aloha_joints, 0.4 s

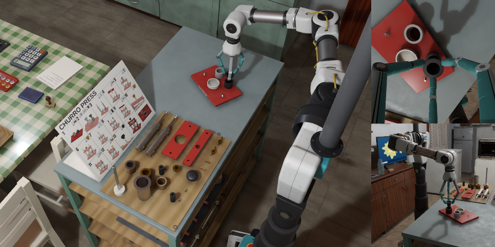R joints 98 75 -112 80 -86 76 8, 491 -521 98, 0 0 -100, -100 9 0, 37, tips 0 -25 199, 22 13 199, -21 12 199. Torso joints 462. Base. Camera -22 767 1461, 31 -54 -78, -87 -50 0
[1.708, 1.317, -1.953, 1.389, -1.498, 1.331, 0.146, 0.21, 0.000, -0.025, 0.199, 0.022, 0.013, 0.199, -0.021, 0.012, 0.199, 0.462, 0.000, 0.000, 0.000]

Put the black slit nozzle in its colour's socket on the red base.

[1.694, 1.314, -1.956, 1.389, -1.497, 1.314, 0.149, 0.13, 0.000, -0.013, 0.196, 0.009, 0.005, 0.194, -0.007, 0.004, 0.195, 0.462, 0.000, 0.000, 0.000]
